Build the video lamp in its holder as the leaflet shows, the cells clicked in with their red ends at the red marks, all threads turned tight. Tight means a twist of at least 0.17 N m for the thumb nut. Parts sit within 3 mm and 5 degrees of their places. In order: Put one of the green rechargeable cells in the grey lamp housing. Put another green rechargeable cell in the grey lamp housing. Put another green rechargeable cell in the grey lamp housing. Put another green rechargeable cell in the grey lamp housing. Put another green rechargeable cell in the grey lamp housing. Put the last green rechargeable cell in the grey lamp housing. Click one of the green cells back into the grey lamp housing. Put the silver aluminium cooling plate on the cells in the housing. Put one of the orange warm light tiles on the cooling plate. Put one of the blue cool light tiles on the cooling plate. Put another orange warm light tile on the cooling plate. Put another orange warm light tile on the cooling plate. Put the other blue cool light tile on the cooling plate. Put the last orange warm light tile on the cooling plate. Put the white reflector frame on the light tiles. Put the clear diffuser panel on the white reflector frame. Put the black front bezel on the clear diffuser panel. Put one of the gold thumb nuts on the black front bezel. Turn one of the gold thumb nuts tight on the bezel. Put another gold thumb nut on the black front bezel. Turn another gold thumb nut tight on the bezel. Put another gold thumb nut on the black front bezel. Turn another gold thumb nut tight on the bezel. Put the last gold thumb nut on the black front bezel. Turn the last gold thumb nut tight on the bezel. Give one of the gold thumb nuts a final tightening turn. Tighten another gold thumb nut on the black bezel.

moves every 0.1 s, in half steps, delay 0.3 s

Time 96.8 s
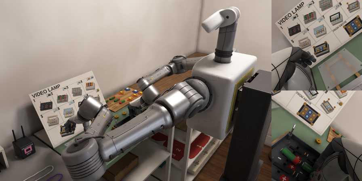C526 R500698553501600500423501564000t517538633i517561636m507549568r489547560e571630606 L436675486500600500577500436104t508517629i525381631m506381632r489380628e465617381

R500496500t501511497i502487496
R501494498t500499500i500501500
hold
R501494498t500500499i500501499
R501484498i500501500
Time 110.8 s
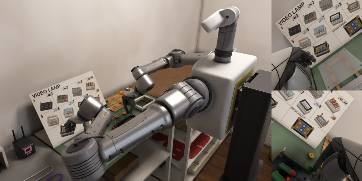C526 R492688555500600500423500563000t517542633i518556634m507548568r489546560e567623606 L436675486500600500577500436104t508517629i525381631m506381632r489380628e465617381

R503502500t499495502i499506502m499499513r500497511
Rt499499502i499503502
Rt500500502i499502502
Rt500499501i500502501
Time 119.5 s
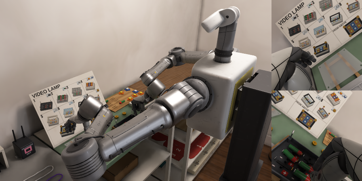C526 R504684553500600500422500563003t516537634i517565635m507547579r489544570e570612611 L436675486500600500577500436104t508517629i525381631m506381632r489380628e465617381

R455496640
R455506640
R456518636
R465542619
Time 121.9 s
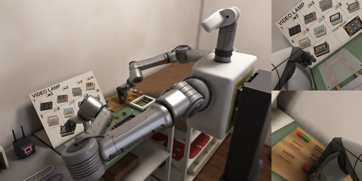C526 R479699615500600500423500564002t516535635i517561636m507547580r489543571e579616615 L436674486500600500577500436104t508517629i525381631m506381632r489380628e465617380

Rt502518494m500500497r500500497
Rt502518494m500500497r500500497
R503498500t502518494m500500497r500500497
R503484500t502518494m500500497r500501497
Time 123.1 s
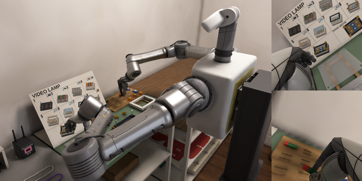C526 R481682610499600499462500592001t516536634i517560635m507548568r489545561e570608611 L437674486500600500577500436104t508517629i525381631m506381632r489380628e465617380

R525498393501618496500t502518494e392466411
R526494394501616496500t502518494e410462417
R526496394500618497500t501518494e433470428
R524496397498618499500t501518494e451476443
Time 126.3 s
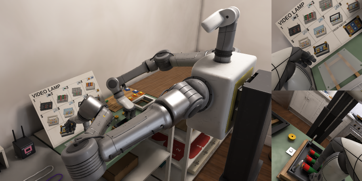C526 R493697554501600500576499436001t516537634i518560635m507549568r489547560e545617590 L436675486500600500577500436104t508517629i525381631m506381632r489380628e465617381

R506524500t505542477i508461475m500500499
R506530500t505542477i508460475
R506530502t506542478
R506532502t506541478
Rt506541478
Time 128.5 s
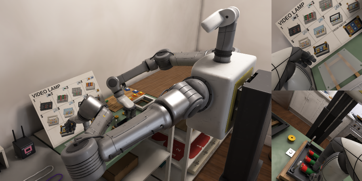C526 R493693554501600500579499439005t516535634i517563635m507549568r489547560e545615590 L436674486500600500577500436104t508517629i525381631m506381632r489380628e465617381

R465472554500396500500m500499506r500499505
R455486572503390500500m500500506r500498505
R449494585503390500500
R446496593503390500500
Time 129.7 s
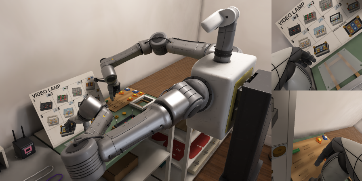C526 R463682600501600500500500600018t515527634i516574635m507547580r489543571e539589586 L436675486500600500577500436104t508517629i525381631m506381632r489380628e465617381

R482546534500412506500
R492542519500440506500
R499528510500468506500
hold
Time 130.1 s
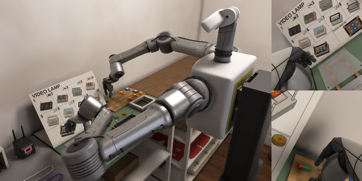C526 R455688611501600500433501574018t515527634i516574635m507547580r489543571e549594597 L436675486500600500577500436104t508517629i525381631m506381632r489380628e465617380

hold
R504500498
R504500501500500500500
hold
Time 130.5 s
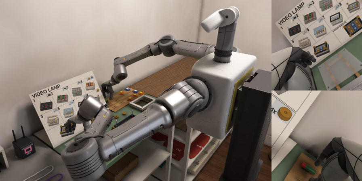C526 R455692612499600500423499564018t515527634i516574635m507547580r489543571e551598599 L436675486500600500577500436104t508517629i525381631m506381632r489380628e465617380

R503498500
R497502497t501503500i500497500
R486508498500498500500t501504500i500495500
R477518499498498499500
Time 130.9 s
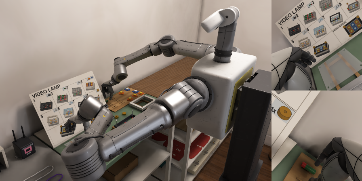C526 R455692612499600500423499564018t515527634i516574635m507547580r489543571e551598599 L436675486500600500577500436104t508517629i525381631m506381632r489380628e465617380

R473528501498498499500t500503500i500495500
R480530502500498500500t500503501i500495500
R493522499i500495500
R503512500t501504500i501495500
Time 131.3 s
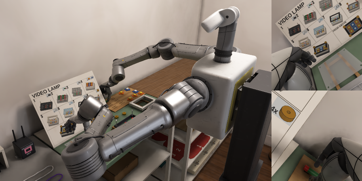C526 R450696612501600499422501563011t515531634i517569635m507547580r489543571e548605595 L436675486500600500577500436104t508517629i525381631m506381632r489380628e465617380

Rt501506500i501495500
Ri501495500
Rt500502500i500496500
Rt501506498i501493498r500500499
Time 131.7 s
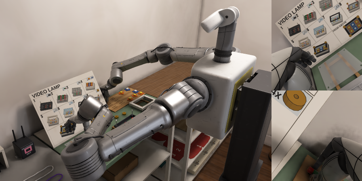C526 R449700612500600500422501562004t516535634i517563636m507547580r489543571e546609593 L436675486500600500577500436104t508517629i525381631m506381632r489380628e465617380

Rt501512496i502487495m500500497r500500497
R504500498t502517494i503483493
Rt502517494m500500496r500500497
Rt502518494i503483493m500500497r500500497
R504492498t502517494i503482493m500500497r500500497
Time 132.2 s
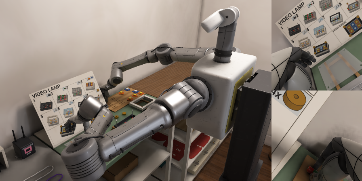C526 R448700612500600500422500562001t516537634i517561636m507547578r489543569e546609593 L436675486500600500577500436104t508517629i525381631m506381632r489380628e465617380

R503476500t502517494m500500497r500500497
R505452497500514500500t501518494m500500497r500501497
R510424488499538502500t501517494m500500497r500501497
R522414471500564500500t501517494m500500497r500501497
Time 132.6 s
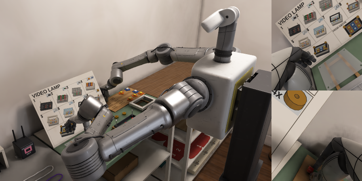C526 R449699612500600500422500562001t516537634i518561636m507548574r489543566e546607594 L436675486500600500577500436104t508517629i525381631m506381632r489380628e465617380

R533418452500590500500t501517494m500500497r500501498e457420451
R546442426500606497500t501517494m500501497
R560470404500612497500t502517494r500502499
R571492387500612497500t502517494
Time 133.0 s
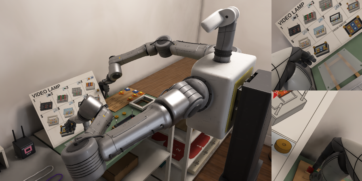C526 R451684608499600499447500585001t516537634i518561636m507548570r489544562e542591590 L436675486500600500577500436104t508517629i525381631m506381632r489380628e465617380

R578498380500612497500t502517494
R580498374498612496500t502517494
R583500371498612496500t502517494
R581500372498610496500t502517494
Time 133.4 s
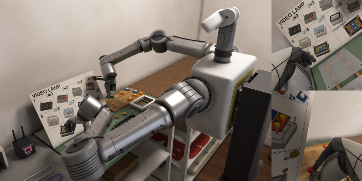C526 R463679588498600499524501597001t516538634i518561636m507549568r489546560e533588578 L436675486500600500577500436104t508517629i525381631m506381632r489380628e465617381

R580500374498612496500t502517494
R578504380497612497500t502517494
R573510391497612497500t502517494e523550532
R560526410495610496500t502517494e532556540
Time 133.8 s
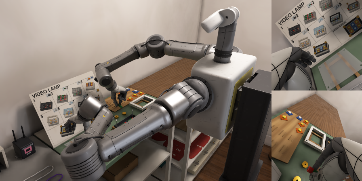C526 R480679561498600501587502550001t516538634i518561636m507549568r489547560e531595574 L436675486500600500577500436104t508517629i525381631m506381632r489380628e465617381

R547550432494608498500t502517494
R530560455496590499500t502517494
R518552476496562499500t502517494
R509532489497534500500t502517494
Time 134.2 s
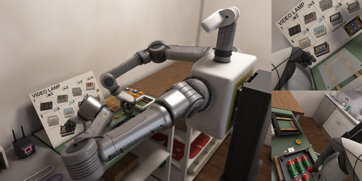C526 R493683540499600502596501472001t516538634i518561636m507549568r489547560e537606583 L436674486500600500577500436104t508517629i525381631m506381632r489380628e465617381

Rt502517494
Rt502517494
R503498500t502517494
Rt502517494
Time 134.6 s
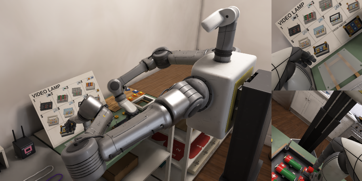C526 R496693535500600501578501437001t516538634i518561636m507549568r489547560e542613587 L436675486500600500577500436104t508517629i525381631m506381632r489380628e465617381

R502502501497502500500t502517494
R502506501t502517494
R503512503500502500500t502517494
R503520503500504500500t502517494
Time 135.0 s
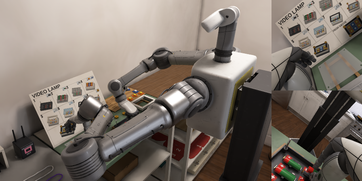C526 R496693535500600501578500437001t516538634i518561636m507549568r489547560e542614587 L436675486500600500577500436104t508517629i525381631m506381632r489380628e465617381

R502520501t502517494
R503516500t502517494
R503508500
hold
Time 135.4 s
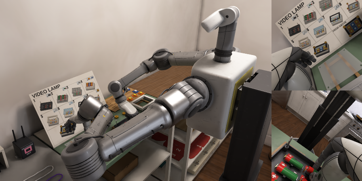C526 R496696536500600500576499435001t516538634i518561636m507549568r489547560e543616587 L436675486500600500577500436104t508517629i525381631m506381632r489380628e465617381

R503504500
hold
hold
R503506500t504528489i505472487m500500501r500500501
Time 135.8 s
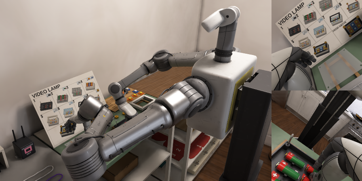C526 R496697536500600500576500435001t516538634i518561636m507549568r489547560e542617587 L436675486500600500577500436104t508517629i525381631m506381632r489380628e465617381

R503508500t506541479i508460476
R503518500t506542478i508460475
R503528500t506543477i509460475r500500499
R503532500t506542477m500500499
R501534498t506542478
Rt506541478i509459474
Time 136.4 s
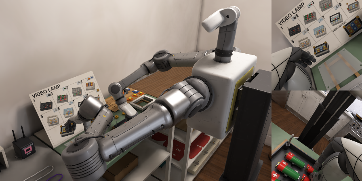C526 R496698536500600499576500435000t517538634i518560635m507549569r489547561e542617586 L437674486500600500577500436104t508517629i525381631m506381632r489380628e465617381

R504528498t505539479
R504516498t505539479
R504504498t505539479
R504502498t505539478
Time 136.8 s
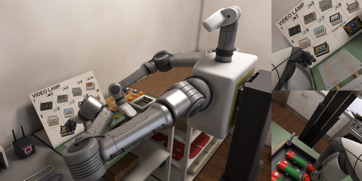C526 R496698536500600500576500435000t517540633i517562636m507549568r489547560e542617586 L437674486500600500577500436104t508517629i525381631m506381632r489380628e465617381

R503502497t505539478
Rt505539478
R504502498t505539479
Rt504531486i507467483 L506498500
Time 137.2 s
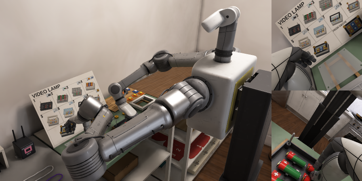C526 R496698536500600500576500435000t517541633i517562635m507549568r489547560e542617587 L436675486500600500577500436104t508517629i525381631m506381632r489380628e465617381

R504500498t501511496i502488496 L513502500
R504496498t500500499i500501500 L526508503
Rt500500499 L550530506502500501500
R503496500i500501500 L573552506
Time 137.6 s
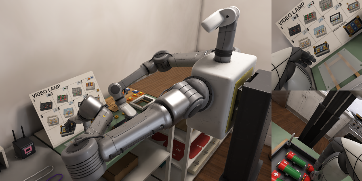C526 R496698536500600500576500435000t517540633i517562635m507549568r489547560e542617586 L437675486500600500577500436104t508517629i525381631m506381632r489380628e465617380

R503484500t500499500i500501500 L586568507502500501500
R504466501500496500500t500497500i500503499 L583570507
R508438506500476500500t499493501i499506500m500499503r500499503 L563556506500500503500
R511416517500452500500t498490501i499509500m500500505r500499506 L539534504
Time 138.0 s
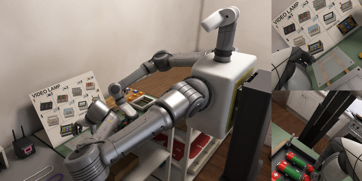C526 R496698536500600500576500435002t517538633i517564636m507549568r489547560e543616587 L448683487499600501577501436104t508517629i525381631m506380632r489380628e469629381

R523412538500422500500t498489501i499510500m499499508r500499506 L520516501
R536422559501400498500r500499506
R553450583501392498500m500501504r500499505
R564478604501390498500m500500502r500499504
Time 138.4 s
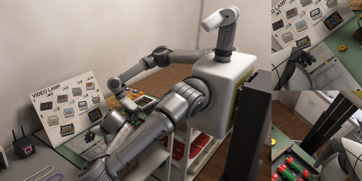C526 R497684538500600499590500456013t515530634i517571636m507548572r489545565e540604587 L459693488498600501577502436104t508517629i525381631m506380632r489380628e473640382

R573494621501388498500i500501500m500500502r500499502
R576498627503388497500m500500502e560430553
R578498628504388498500m500500502
R578498628504388498500
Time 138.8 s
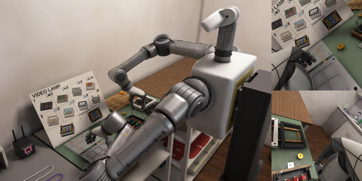C526 R508675557499600499595501533021t514525634i516577635m507548577r489544571e547590595 L459693488498600501577502436104t508517629i525381631m506380632r489380628e473640382

R579498629501388498500m500499501
R579498627501390498500 L503498500500500500500
R574498617503390500500m500500501e666442554
R566498602503390500500e677450539
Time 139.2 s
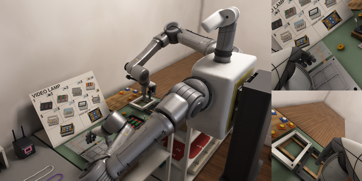C526 R523675584500600499540501591022t514524634i516578635m507547579r489544571e568575609 L459693488498600501577502436104t508517629i525381631m506380632r489380628e473640382

R552496578502390501500e672462522
R539498556502398501500
R524498533502424501500e601492501
R513498516502454501500e564506502 L500500500
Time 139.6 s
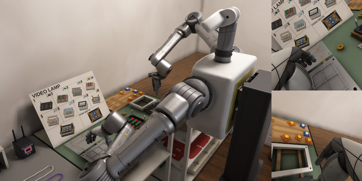C526 R537675607501600500462501593022t514524634i516578635m507547580r489544571e604564618 L459693488499600501577502436104t508517629i525381631m506380632r489380628e473640382

R505498507502480501500e534510503
R502498501500494500500e510506501
R503500500e502502501
Re497500500
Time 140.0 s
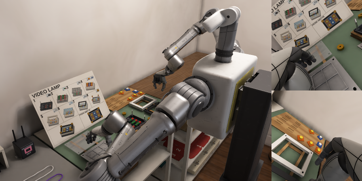C526 R541675614500600501423500564022t514524634i516578635m507547580r489544571e620564619 L459693488498600501577502436104t508517629i525381631m506380632r489380628e473640382

hold
hold
hold
hold
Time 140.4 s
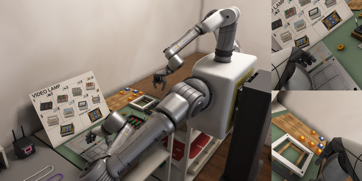C526 R541675614500600501423500564022t514524634i516578635m507547580r489544571e620564619 L459693488498600501577502436104t508517629i525381631m506380632r489380628e473640382

hold
R501500496 L500500497
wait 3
L503504500
L504512501
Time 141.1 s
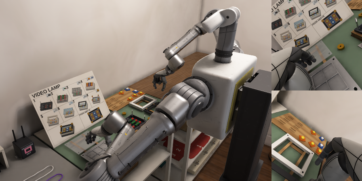C526 R541675614500600501423500564022t514524634i516578635m507547580r489544571e620564619 L459693488498600501577502436104t508517629i525381631m506380632r489380628e473640382

L504522501
L503526500
L503522500e503508503
L504518498
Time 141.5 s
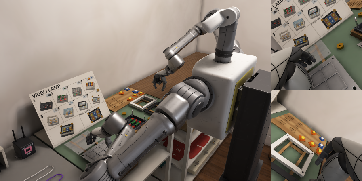C526 R541675614500600501423500564022t514524634i516578635m507547580r489544571e620564619 L460696488499600501577502436104t508517629i525381631m506380632r489380628e474642382

L505510497
L507506495
L507506495
L507508495m500501500
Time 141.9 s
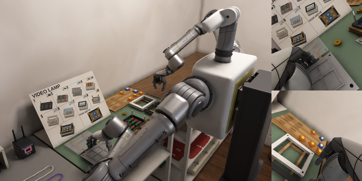C526 R541675614500600500423500564022t514524634i516578635m507547580r489544571e620564619 L460700488498600501577502436104t508517629i525381631m506380632r489380628e475643383

L503508497
hold
L501502498
hold
